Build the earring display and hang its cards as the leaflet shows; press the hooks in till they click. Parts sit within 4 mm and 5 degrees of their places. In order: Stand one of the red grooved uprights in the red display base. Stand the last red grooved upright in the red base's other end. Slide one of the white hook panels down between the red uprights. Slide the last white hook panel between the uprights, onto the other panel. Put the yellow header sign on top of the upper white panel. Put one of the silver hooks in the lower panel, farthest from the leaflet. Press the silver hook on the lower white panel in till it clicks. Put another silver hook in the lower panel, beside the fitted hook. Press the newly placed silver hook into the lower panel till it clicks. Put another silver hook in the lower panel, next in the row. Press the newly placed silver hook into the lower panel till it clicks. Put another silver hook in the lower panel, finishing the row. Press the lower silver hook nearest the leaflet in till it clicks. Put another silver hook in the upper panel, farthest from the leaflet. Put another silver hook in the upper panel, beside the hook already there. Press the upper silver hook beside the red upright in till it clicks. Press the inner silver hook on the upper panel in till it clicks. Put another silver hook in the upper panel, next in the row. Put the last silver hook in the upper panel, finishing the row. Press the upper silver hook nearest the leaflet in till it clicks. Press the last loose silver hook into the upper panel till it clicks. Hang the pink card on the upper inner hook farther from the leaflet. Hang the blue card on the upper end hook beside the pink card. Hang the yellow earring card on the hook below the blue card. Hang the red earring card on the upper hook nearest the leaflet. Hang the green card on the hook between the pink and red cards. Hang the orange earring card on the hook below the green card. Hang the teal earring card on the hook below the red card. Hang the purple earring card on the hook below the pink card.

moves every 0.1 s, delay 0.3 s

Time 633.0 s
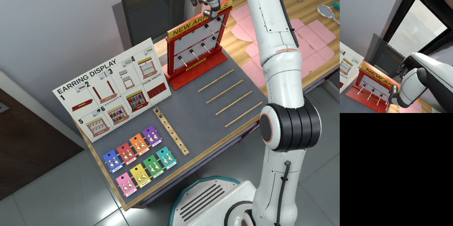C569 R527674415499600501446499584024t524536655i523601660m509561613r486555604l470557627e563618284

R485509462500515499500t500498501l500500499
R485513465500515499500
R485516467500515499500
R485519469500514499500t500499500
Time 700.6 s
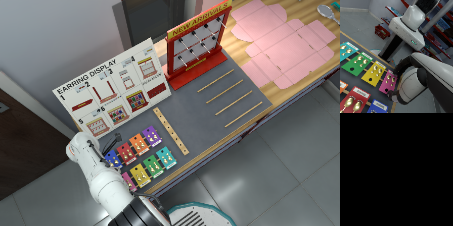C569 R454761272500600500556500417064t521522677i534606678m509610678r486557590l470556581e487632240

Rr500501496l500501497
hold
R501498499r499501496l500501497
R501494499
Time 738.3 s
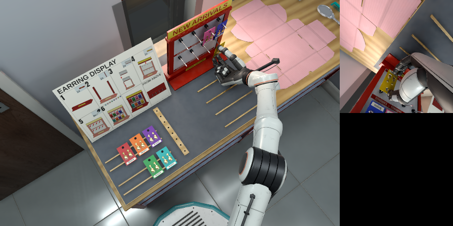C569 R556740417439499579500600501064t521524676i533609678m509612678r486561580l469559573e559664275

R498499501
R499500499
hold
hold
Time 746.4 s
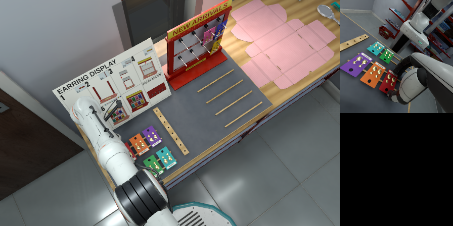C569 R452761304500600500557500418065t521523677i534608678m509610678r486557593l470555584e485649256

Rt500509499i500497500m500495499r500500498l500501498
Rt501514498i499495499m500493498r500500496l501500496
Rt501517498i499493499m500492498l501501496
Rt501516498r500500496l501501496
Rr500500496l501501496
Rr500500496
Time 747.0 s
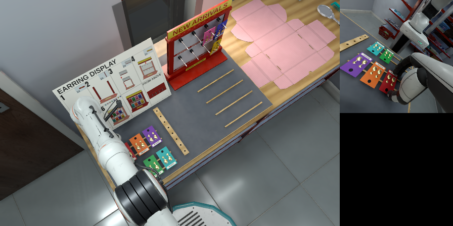C569 R452761304500600500557500418064t521522676i534606678m509610678r486557590l470556581e485649256

Rr499501496l500501497
Rr499501496l500501497
hold
R501499500r500501497l500501497
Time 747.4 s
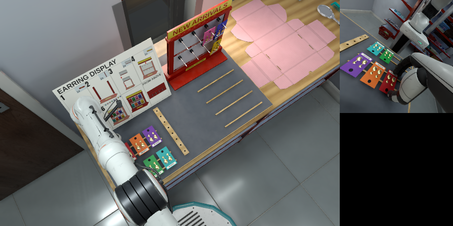C569 R452761304500600500557500418064t521523677i534606678m509610678r486557585l470557577e485649256

R501496500
R503488501501500502500
R507479503504500503500r499502498l500501499
R514471509508500505500
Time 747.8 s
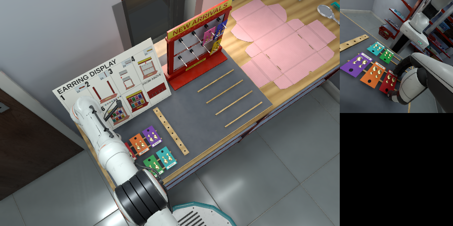C569 R452761304500600500557500418064t520523676i534606678m509610678r486558581l469558574e485649256

R521467516512500508500
R528468522514500510500
R533471525515500510500
R535474529516500511500
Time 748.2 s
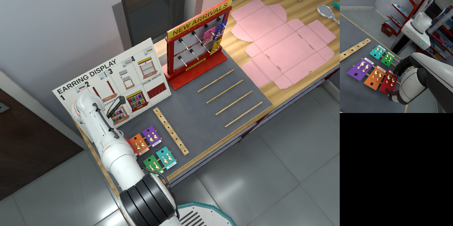C569 R457750309492599512556514419064t520523676i534606678m509610678r485560580l469560573e493636250

R536477530517500511500
R536479531516500510500
R536480531516500510500
R537481532517500511500
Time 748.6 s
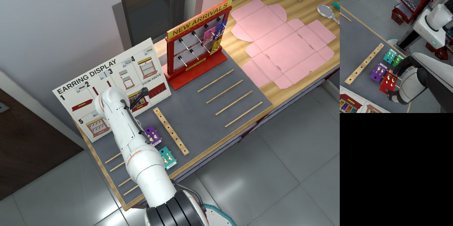C569 R470738323475590535551543426064t520523676i534606678m509610678r485560580l469560573e508621241

R537483532517500511500
R537483533517500511500
R535484533516501510500
R535485533516501510500
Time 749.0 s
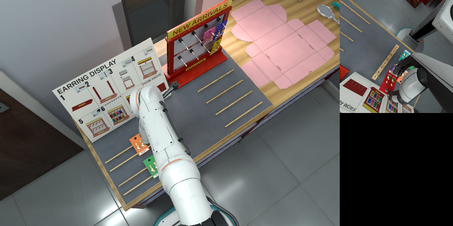C569 R485730339461574555542568440064t520523676i534606678m509610678r485560580l469560573e520614233

R534486533516500511500
R533487533516500511500
R532488532516500510500
R529489531515500509500
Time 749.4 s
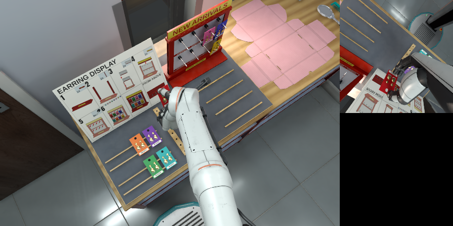C569 R499722355451551571529586458064t520523676i534606678m509610678r485560580l469560573e528612230

R526490530514500508500
R523490529513500508500
R520491528512500508500
R516493526511500508500
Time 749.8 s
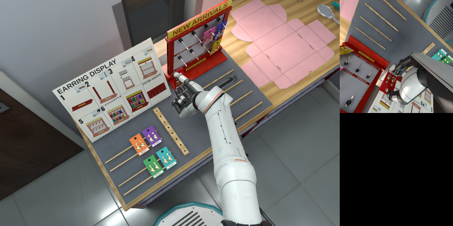C569 R512716370445527579516596478064t520523676i534606678m509610678r485560580l469560573e534614234

R511494523510500507500
R507495518508500505500
R503496514506500503500
R500498509504500502500
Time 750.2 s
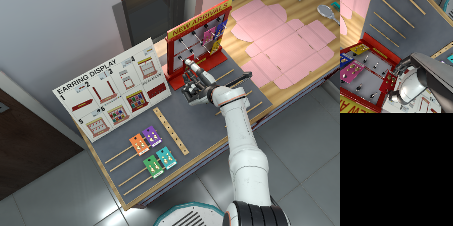C569 R520712381443508582505600493064t520523676i534606678m509610678r485560580l469560573e538618242

R499499505502500502500
R499499502
hold
hold
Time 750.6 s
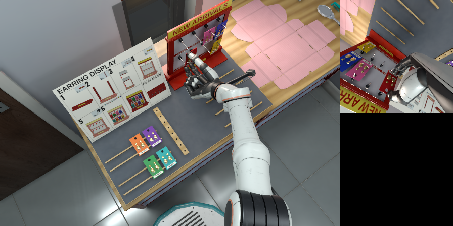C569 R521710386443501582501600499064t520523676i534606678m509610678r485560580l469560573e540620245

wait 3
R499498498
R498498498
hold
R500499498
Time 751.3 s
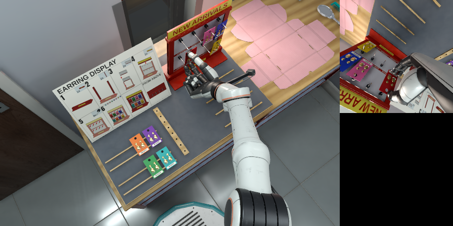C569 R520710386443501582501600499064t520523676i534606678m509610678r485560580l469560573e540620245

hold
hold
R500499499
hold
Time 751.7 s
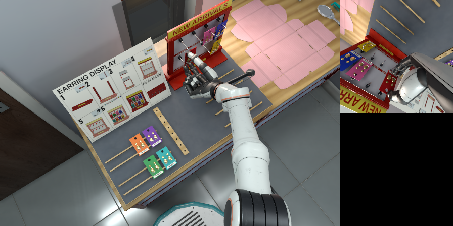C569 R520710386443501582501600499064t520523676i534606678m509610678r485560580l469560573e539620245

hold
R499499500501500500500
R498500501501499501500
R497501502501498501500
R496500503501498501500
R495499505
R495499506501499500500
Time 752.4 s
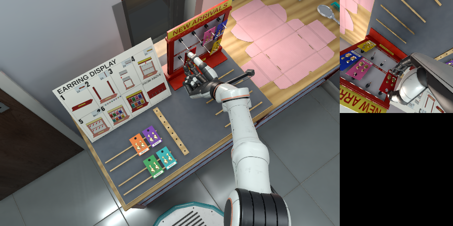C569 R520711387442500582500600500064t520523676i534606678m509610678r485560580l469560573e540621246

R494499508
R493499509
R493499509
R493500507
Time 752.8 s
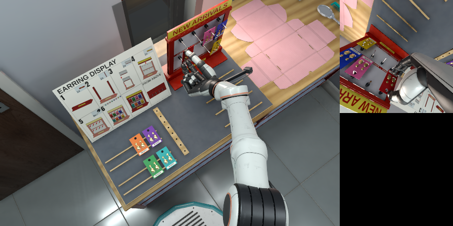C569 R517711390441498581499600501064t520523676i534606678m509610678r485560580l469560573e539623249

R496500504
R499500501
R500500499
hold
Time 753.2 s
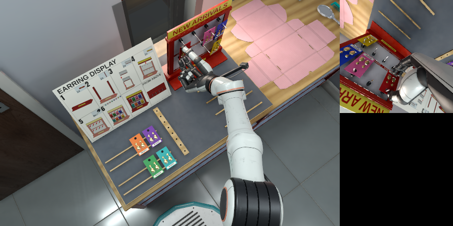C569 R514711394441498580499600501064t520522676i534606678m509610678r485560580l469560573e539625251

hold
Rm499492498r500501500
Rt502512499i500497500m499494499r500500502l501499502
Rt502504500i500502500m499499500r500499505l501498504
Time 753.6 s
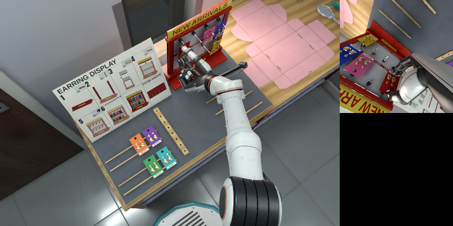C569 R514711394441498581499600502064t520522677i533606678m509610678r485560580l469560573e539625252

Rt501499500i500506500m500502500r500497511l501497510
Rt501498500i500507500m500502500r500498507
Rm500503500
Rm500501500r500500503l500500503
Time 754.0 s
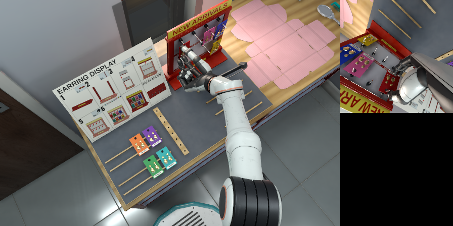C569 R514711394441498581499600502065t521523677i533607678m509610678r486558585l469557577e538625252

hold
Rr500500503
Rr500500502l501499501
R501499498
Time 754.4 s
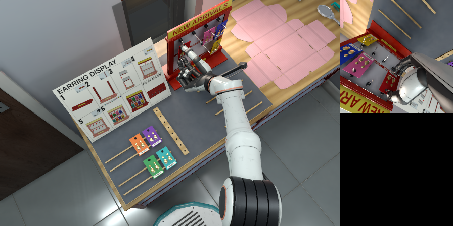C569 R514712394441498581499600501070t521521677i533612678m509612678r486557591l469556584e538625252

R501499497
R501498497r500500501
R502498496
R504499494
R506499489
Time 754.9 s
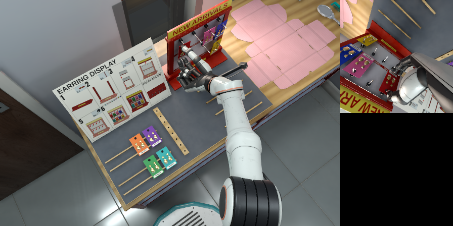C569 R514712394441498581499600501070t521521677i533612678m509612678r486557593l470555585e539625251

R509499483499500500500
R511499476497500499500
R511500469495500497500
R507501463492500494500
